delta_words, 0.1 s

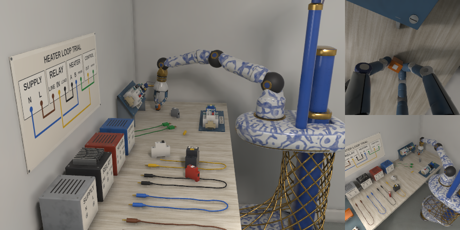R -88 613 2002, -12 99 5, 29 -1 96, 16, tips 0 -36 148, 6 3 143, -5 3 143. Base. Camera 647, 0 32 95, 100 1 0

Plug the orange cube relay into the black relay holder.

R down 1 tipaway 0 close 15t500525495i488493491m511494491 B500500500
